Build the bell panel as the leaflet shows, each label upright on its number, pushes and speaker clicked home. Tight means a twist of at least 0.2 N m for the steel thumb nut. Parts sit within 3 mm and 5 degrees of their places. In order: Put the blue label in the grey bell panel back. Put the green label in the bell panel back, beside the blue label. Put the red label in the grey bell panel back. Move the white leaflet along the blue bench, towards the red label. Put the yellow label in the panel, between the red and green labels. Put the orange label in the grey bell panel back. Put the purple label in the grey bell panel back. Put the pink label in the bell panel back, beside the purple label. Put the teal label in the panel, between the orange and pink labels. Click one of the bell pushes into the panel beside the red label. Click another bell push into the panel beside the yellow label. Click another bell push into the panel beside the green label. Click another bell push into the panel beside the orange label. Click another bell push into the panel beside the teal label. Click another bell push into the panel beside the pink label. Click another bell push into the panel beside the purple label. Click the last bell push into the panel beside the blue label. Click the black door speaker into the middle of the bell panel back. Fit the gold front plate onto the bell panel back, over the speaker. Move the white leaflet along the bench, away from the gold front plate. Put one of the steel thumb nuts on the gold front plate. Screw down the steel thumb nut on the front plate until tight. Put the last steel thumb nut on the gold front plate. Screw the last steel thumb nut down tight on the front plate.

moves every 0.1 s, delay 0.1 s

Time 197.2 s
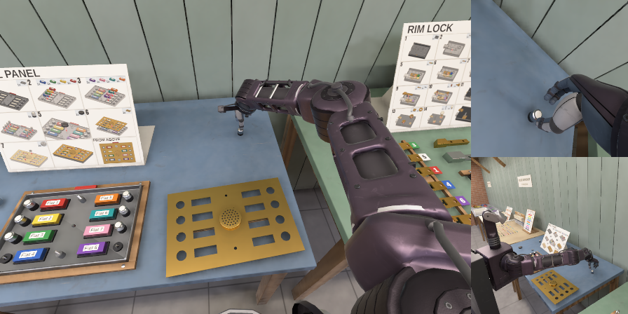C550 R507628398500600500490500600033t513517604i520562605m505562605r492534556l482533550e547560324

R500520498m500495500
R500515499t500504500i500495500m500495500
Rt500504500i500495500m500495500
Ri500495500m500495500
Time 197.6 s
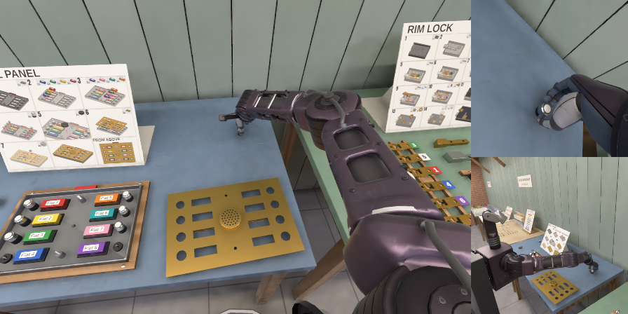C550 R507636398500600500490500600021t513523604i520556605m505556605r492534556l482533550e545564324

Ri500495500m500495500
Rt500501500i500499500m500499500
Rt500507498i499498499m500498499r500500499l500500499
Rt501513496i499496498m500496497r500500497l500500498
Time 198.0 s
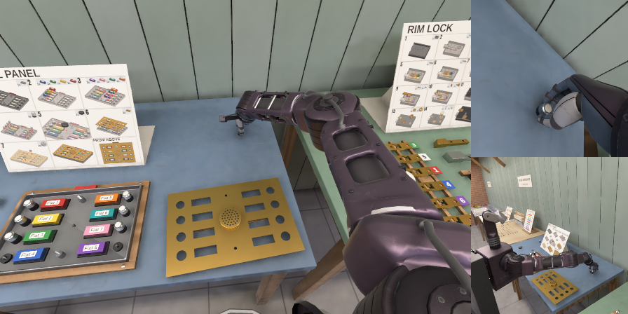C550 R507636398500600500490500600017t513523605i520552606m505552606r492534556l482533550e545565324

Rt501516495i499493498m500494497
Rt501514496i499493498l501500498
Ri499492498m499493497r500500498l501500498
Rr500500498
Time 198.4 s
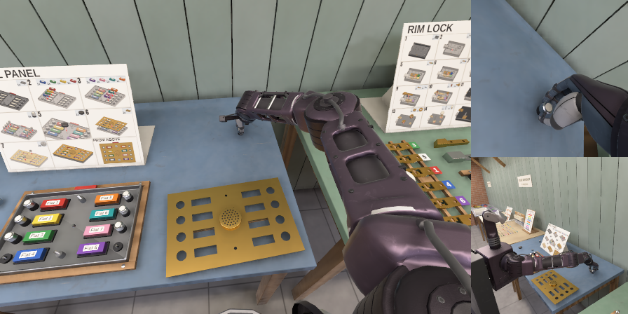C550 R507636398500600500490500600014t513526604i520553605m506553605r492534553l482533548e545565324

Rr500500498l500500498
hold
R499498498t502513496m500494498r500500498l500500498
hold
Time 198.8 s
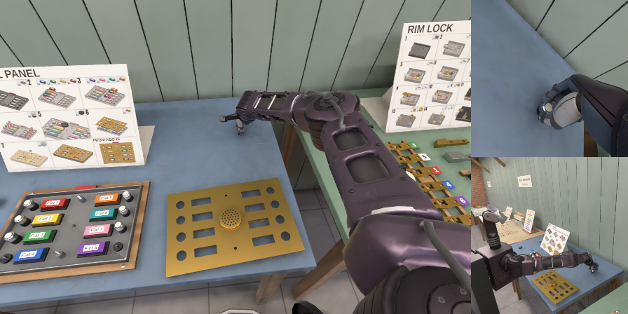C550 R507636398500600500490500600014t512526604i520552605m505552605r492534551l482533546e545565324

hold
Rr500501498l500501498
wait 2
R499485499
R498472497r499501499l500501499
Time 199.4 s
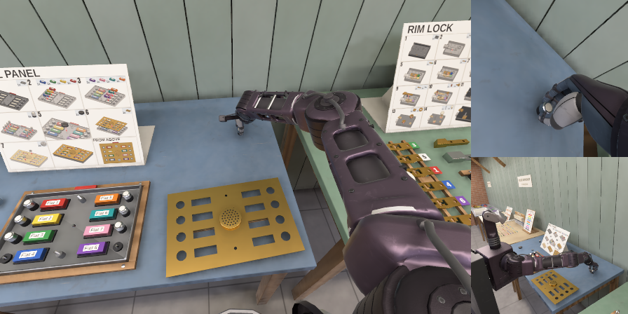C550 R507636398500600500490500600014t513526604i520553605m505552605r492534548l482534543e546564324

R493466490500499500500e513474500
R486473480500498500500
R476483467500497500500
R469491457500496500500
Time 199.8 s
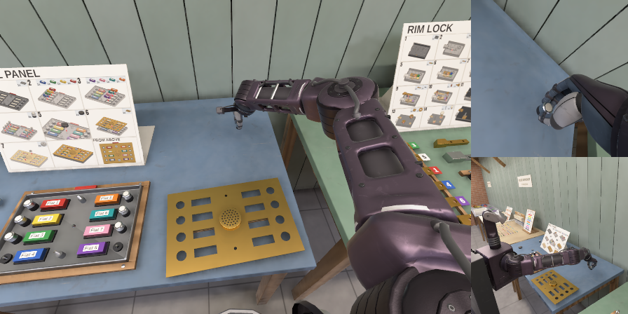C550 R505626395500600500489500599014t513526604i520553605m505552605r491535547l482535543e549557324

R464495451500495500500
R462498449500495500500
R462499449499495500500e491495502
R462500449499495500500e487495503
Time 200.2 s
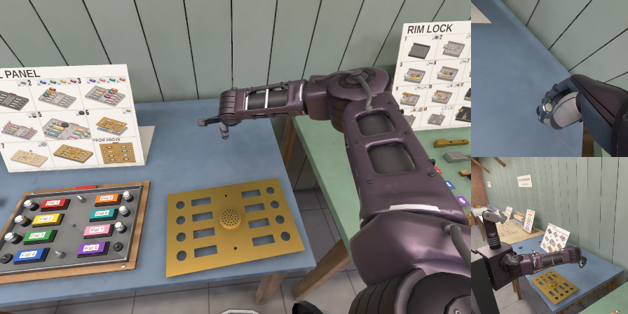C550 R492623378500600501484499599014t513526604i520553605m505552605r491535547l482535543e551554324

R462499449499495500500e483496502
R463500449500495500500e479500502
R463500449500495500500
R463500450500495500500
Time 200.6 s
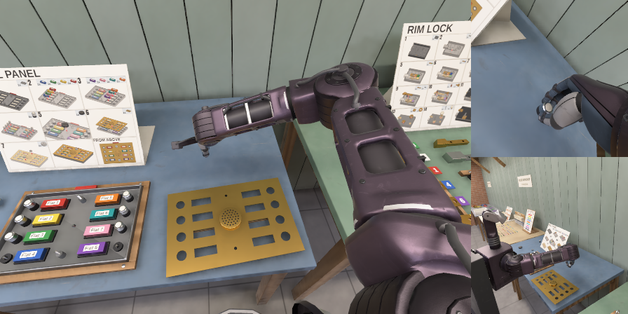C550 R478623359500600501477499597014t513526604i520553605m505552605r491535547l482535543e545553325

R462500449499495500500
R462500449499495500500
R463500449499495500500
R463500449500495500500
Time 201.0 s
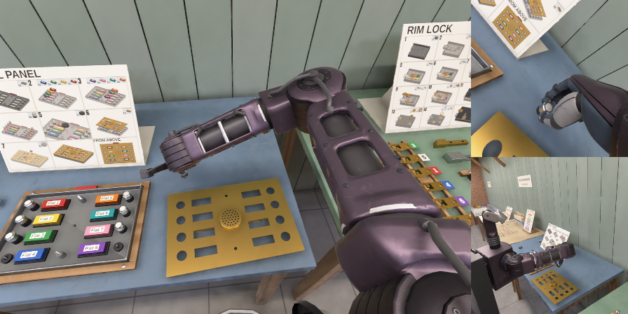C550 R464624340500600500471500596014t513526604i520553605m505552605r491535547l482535543e534555325

R463499450500495500500
R462499449500495500500
R463500449500495500500
R463500449500495500500
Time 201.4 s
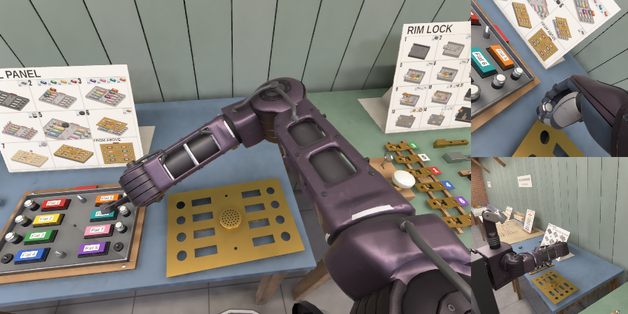C550 R450624322500600500465500594014t513526604i520553605m505552605r491535547l482535543e519558323

R463501450500495500500t501513496i498492497r500501500e444477477
R465502452500495500500e448484474
R472507461500496500500
R481512472500497500500
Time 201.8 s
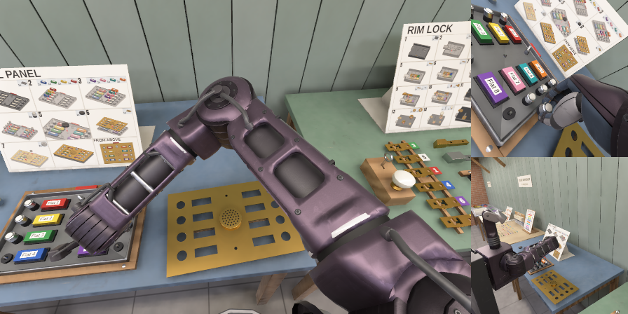C550 R436624303500600500459500591014t513526604i520552605m505552605r491536547l482535543e498553315

R490510486
R496505494
hold
hold
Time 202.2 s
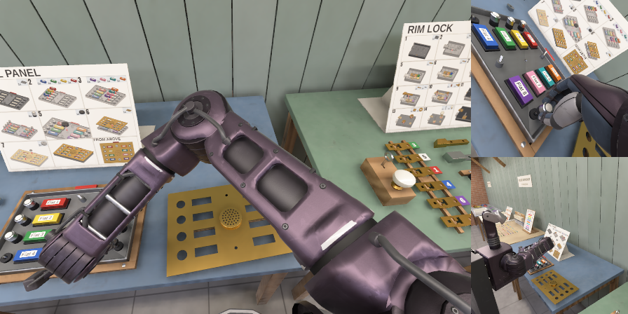C550 R431627296500600500457500590014t513526604i520552605m505552605r491536547l482535542e492556311

hold
R500499500
R500500500
R500504500500500501500
R501510500501500501500
R501513500501500501500
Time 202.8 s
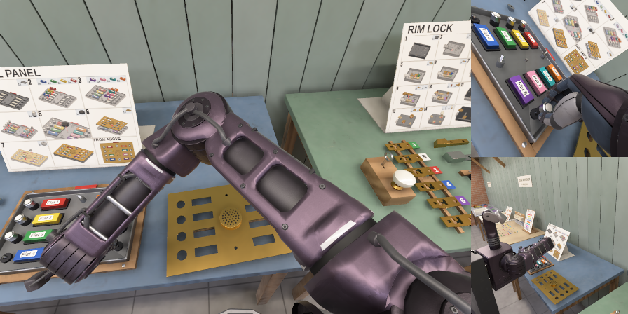C550 R431628296499600500457499590014t513526604i520552605m505552605r491536547l482535542e492556311

R500513499t500510497i499494498m500496498
R500509499t500503499i500498499m500499499
R500505499t500499500i500501500m500501500
R500501499t500497500i500503500m500503500
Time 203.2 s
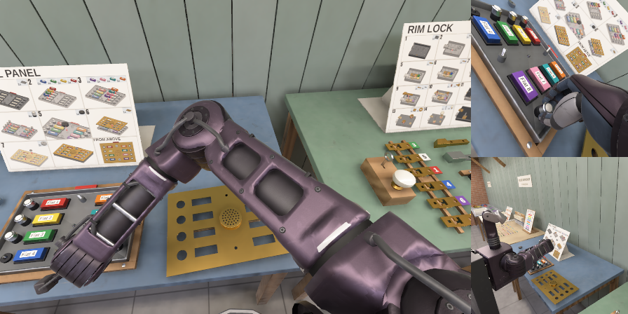C550 R431632296499600501457498590015t512525604i520553605m505553605r491536547l482535542e492560310

R500498499
R500489500500500499500
R500483501499500499500t500505500i500496500m501496500r500498508l501498508
R499485501499500499500
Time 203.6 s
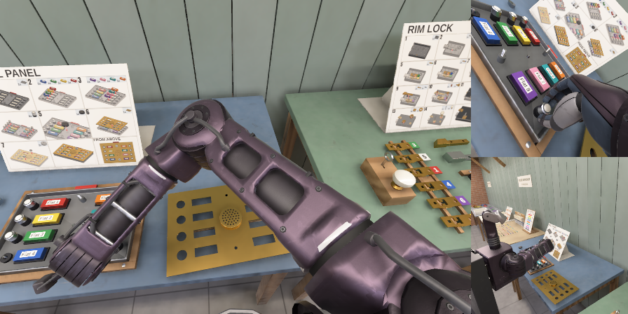C550 R431630296499600501456499590020t512523604i520556605m505555605r491536547l482535543e492559310

R500494500i500495500m500496500
R500500499t500504500i500495500m500495500
Rt500504500i500495500m500495500
R500501499i500495500m500495500
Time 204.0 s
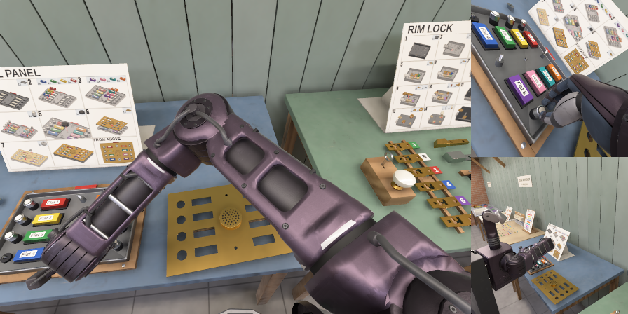C550 R431628296500600500457500590008t512529604i520549605m505549605r491534555l482533550e493557311

R500503499t500504500i500495500m500495500
R500509499t500504500i500495500m500495500
R500514500t500504500
R500515499t501502499i500498499m499500500
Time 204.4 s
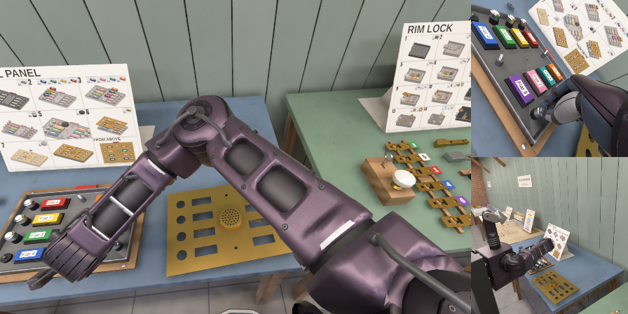C550 R430629297499600500457499590000t512531605i520545606m505543605r491534555l482533550e492558311

R501511499t501505498i499497498m500501500l500500499
R501496499t501500499i500502499m500505501e499492500
R501480499t501491500i500510500m501513501e501478502
R500477500t501485501i499514500m500518501e500479501
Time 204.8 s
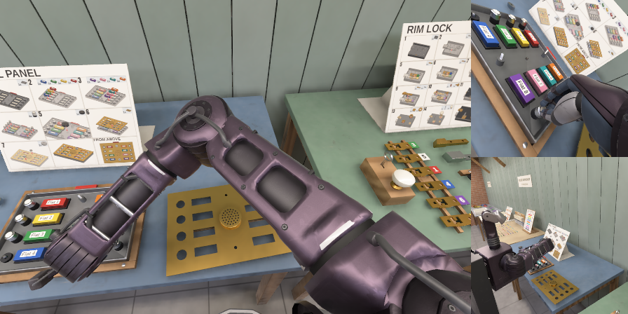C550 R431628296500600500456500590001t512532604i520546605m505545605r491534555l482533550e493558311

Rt500486500i500514500l500500501e499486500
hold
R500499499t500496500m500503500
hold
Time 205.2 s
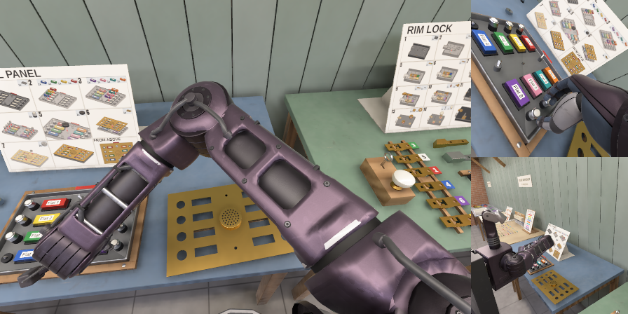C550 R431624296500600500457500590031t513518604i520561605m505561605r491534555l482533550e492552311

B501501500
B504506500
B508512500
B513519500
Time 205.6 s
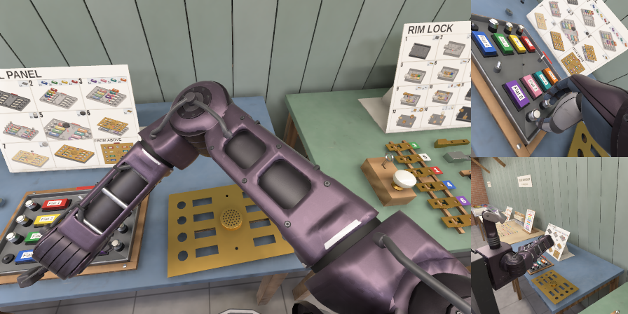C550 R430623296500600500456500590033t513516605i520562605m505562605r491534555l482533550e492552311

B517526500
B521533500
B525538500
B529543500
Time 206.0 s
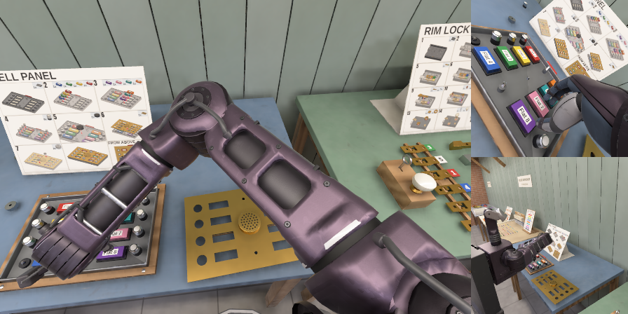C550 R430623296500600500456500590033t513516605i520562605m505562605r491534555l482533550e491552311

B532547500
B535553500
B537556500
B539559500
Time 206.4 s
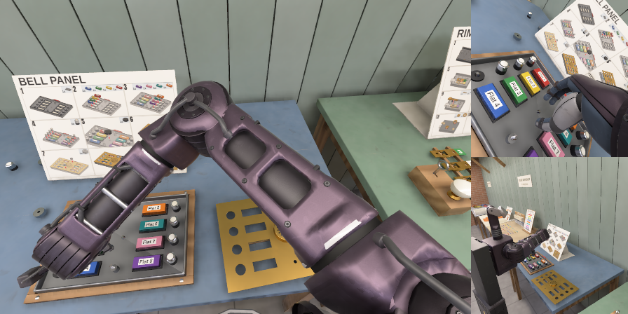C550 R431623296500600500457500590033t513516605i520562605m505562605r491534555l482533550e495552310

B541561500
B541562500
B542564500
B542564500
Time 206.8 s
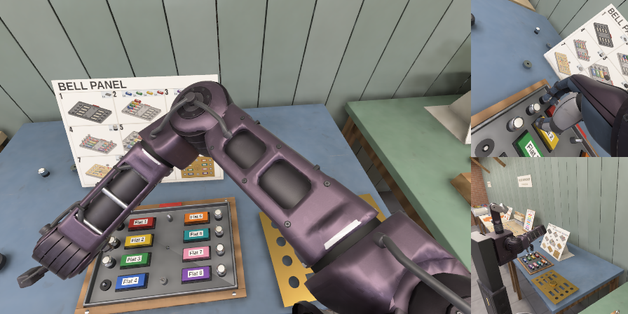C550 R431624296500600500456500590033t513516605i520562605m505562605r491534555l482533550e496552310

B542563500
B541561500
B540559500
B537556500
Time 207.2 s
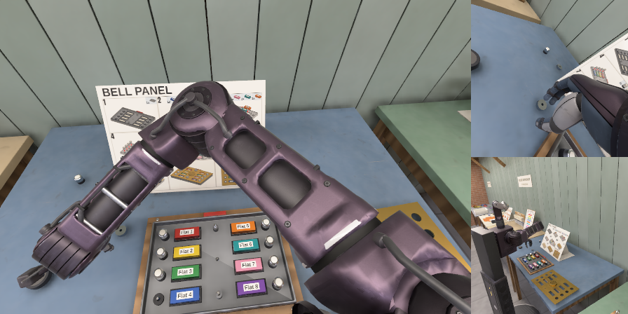C550 R431624296500600500457500590033t513516605i520562605m505562605r491534555l482533550e496552310

B535553500
B532549500
B529545500
B525539500
